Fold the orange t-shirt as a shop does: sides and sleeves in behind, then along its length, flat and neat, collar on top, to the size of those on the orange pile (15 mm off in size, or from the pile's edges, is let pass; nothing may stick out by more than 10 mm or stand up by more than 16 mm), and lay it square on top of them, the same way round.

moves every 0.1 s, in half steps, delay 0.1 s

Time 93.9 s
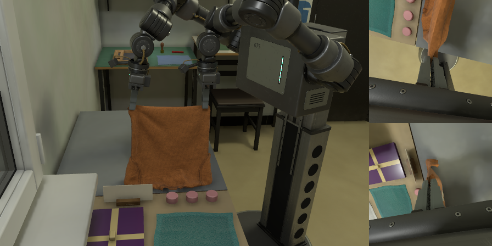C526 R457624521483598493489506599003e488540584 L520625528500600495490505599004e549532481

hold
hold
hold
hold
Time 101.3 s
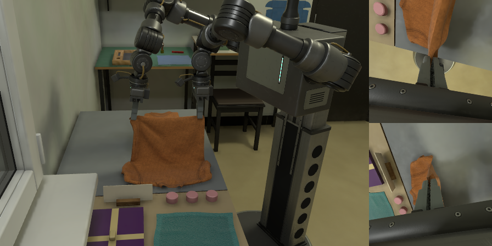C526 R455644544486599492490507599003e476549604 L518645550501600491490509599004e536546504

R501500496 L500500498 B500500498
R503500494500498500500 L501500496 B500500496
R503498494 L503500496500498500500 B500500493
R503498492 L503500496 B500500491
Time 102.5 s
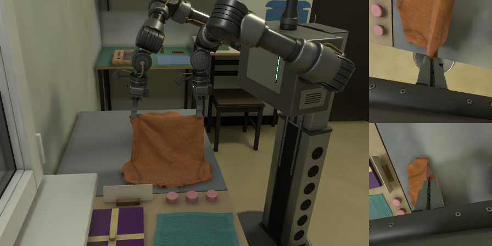C526 R454644548485599493493506600003e480549606 L517644552501600491493509599004e530546505

R509498459500492500500 L508500475500492500500 B500500478
R509500457498492500500 L508500475500492500500 B500500477
R509500455498490502500 L508500473500492500500 B500500476
R510500453500490502500 L508500473498490500500e504494476 B500500475
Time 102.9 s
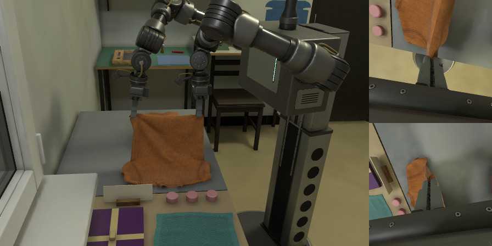C526 R454645549485599492494507600003e483550607 L517645553501600492494508599004e526546505

R508498451500490500500 L507500471498490500500e504492476 B500500475
R510500449500490500500 L509498469500490500500 B500500475
R510500447500490500500 L509498469500490500500 B500500475
R511500445500490500500 L509500469500490498500 B500500475
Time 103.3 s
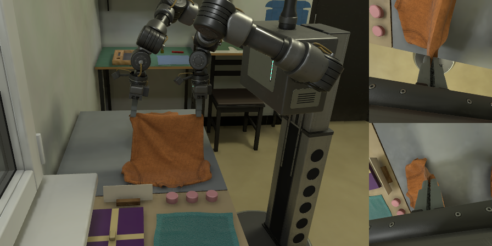C526 R454645550485599493494506600003e489552607 L517645553501600491494509599004e520545506

R510498447500490500500 L507500469500490500500 B500500476
R510500447498490500500 L509500469500490500500 B500500476
R510500449498490500500 L509500471500490500500 B500500476
R510500451500490500500 L509500471500490500500 B500500476
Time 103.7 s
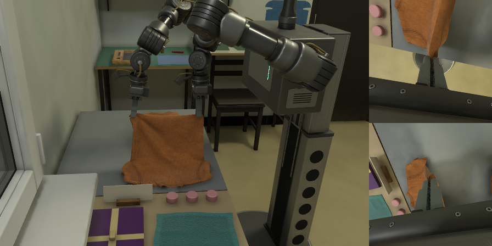C526 R454644550485599492494507600003e494553606 L517645553501600491494509599004e515545505

R510500451500490502500e518502452 L509500471500492500500 B500500478
R510500451500492500500 L509500471500492500500 B500500479
R510498451500492500500 L509500471500492500500 B500500480
R509498455500492500500 L506498473500492500500 B500500481
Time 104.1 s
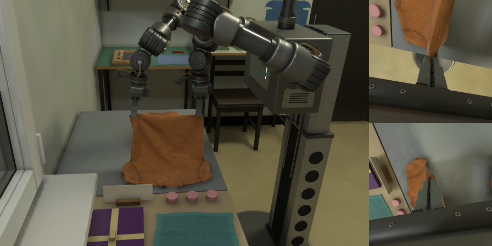C526 R454644549485599493494506600003e499555603 L517645553501600492494508599004e511545505

R509500459500490500500 L506500475498492500500 B500500482
R506500460498492500500 L506500477498492500500 B500500484
R506500462498492502500 L507500479500492500500 B500500486
R508500465500492502500 L505500481500492500500 B500500487
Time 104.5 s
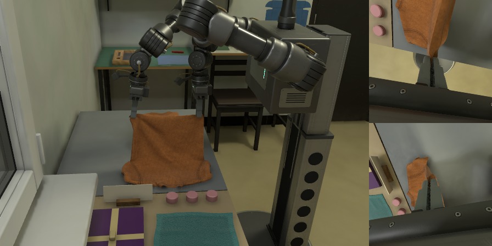C526 R454644548485599492492507599003e503557601 L517645552501600491493509599004e508545505

R507500469500494500500 L505500481500494500500 B500500489
R506500473500496500500 L504500485500496500500 B500500491
R504498476500496500500 L504500486500496500500 B500500493
R503498480500496500500 L504500488500496500500e504494490 B500500495
